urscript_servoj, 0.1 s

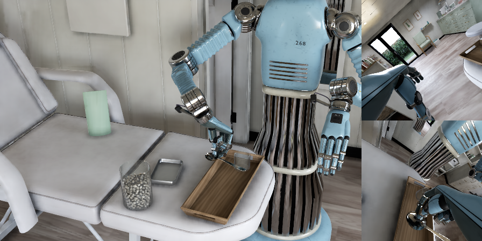R joints 50 46 -45 80 91 -92 -118, 475 -168 110, 41 -4 -91, -77 52 -37, 0, tips 16 78 126, 25 91 127, 7 91 127, -10 65 58, -22 63 51. L joints 15 35 -10 125 17 -80 30, 514 211 184, 0 0 -100, -100 0 0, 108, tips 16 -23 126, 25 -155 127, 6 -155 127, -11 -156 122, -28 -156 103. Torso joints 408. Camera 1861 310 1002, -81 -36 -46, -39 92 -4
servoj([0.8666, 0.8095, -0.7826, 1.3925, 1.5841, -1.6058, -2.0645]) # right
rq_move(255) # right
set_thumb([0.016, 0.078, 0.126]) # right
set_index([0.025, 0.091, 0.127]) # right
set_middle([0.007, 0.091, 0.127]) # right
set_ring([-0.010, 0.065, 0.058]) # right
set_little([-0.022, 0.063, 0.051]) # right
servoj([0.2538, 0.6049, -0.1787, 2.1783, 0.2912, -1.3949, 0.5320]) # left
rq_move(0) # left
set_thumb([0.016, -0.023, 0.126]) # left
set_index([0.025, -0.155, 0.127]) # left
set_middle([0.006, -0.155, 0.127]) # left
set_ring([-0.011, -0.156, 0.122]) # left
set_little([-0.028, -0.156, 0.103]) # left
set_torso([0.408])

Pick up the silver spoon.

servoj([0.9288, 0.7079, -0.8053, 1.2432, 1.5361, -1.5685, -2.1373]) # right
set_thumb([0.017, 0.088, 0.123]) # right
set_index([0.024, 0.086, 0.125]) # right
set_middle([0.006, 0.085, 0.124]) # right
set_little([-0.021, 0.062, 0.051]) # right
servoj([0.2533, 0.6053, -0.1775, 2.1777, 0.2937, -1.3939, 0.5314]) # left
